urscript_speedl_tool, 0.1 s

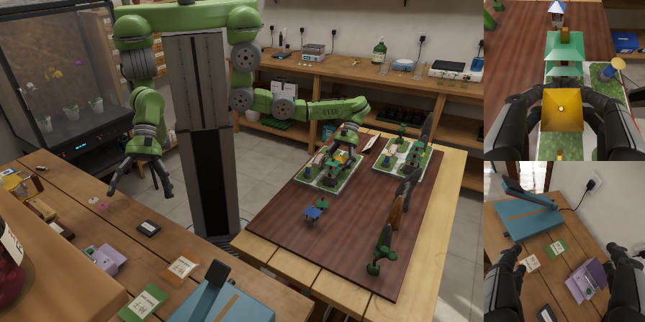R -291 493 620, -4 71 -70, -88 -36 -31, 126, tips 18 -74 147, 18 74 147, -18 74 147, -18 -74 147. L 351 709 1015, -38 77 -52, -80 1 60, 18, tips 18 17 145, 18 -18 145, -18 -25 146, -18 21 146. Base. Camera 793, -3 55 84, 100 5 0

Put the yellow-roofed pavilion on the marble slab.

speedl(in_tool([0.000, 0.000, 0.000, 0.00, 0.00, 0.00]), a=5) # right
rq_move(0) # right
set_thumb([0.000, 0.000, 0.000]) # right
set_index([0.000, 0.000, 0.000]) # right
set_middle([0.000, 0.000, 0.000]) # right
set_ring([0.000, 0.000, 0.000]) # right
speedl(in_tool([-0.003, 0.005, 0.011, -0.03, 0.00, 0.03]), a=5) # left
rq_move(249) # left
set_thumb([0.000, 0.000, 0.000]) # left
set_index([0.000, 0.000, 0.000]) # left
set_middle([0.000, 0.000, 0.000]) # left
set_ring([0.000, 0.000, 0.000]) # left
set_base([0.000, 0.000, 0.00])
